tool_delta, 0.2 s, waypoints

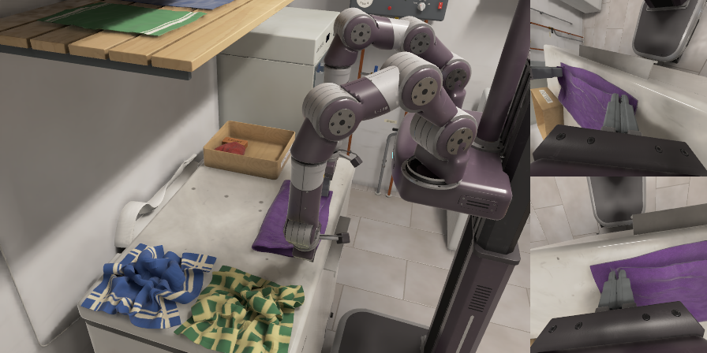R 202 778 1124, 1 100 0, -27 0 -96, 4. L 137 778 867, 21 77 61, -23 64 -73, 4. Base. Camera 812, 1 54 84, 100 -2 0

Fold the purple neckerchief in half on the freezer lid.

R506499506500500500498 L507505505500500501502 B500500500
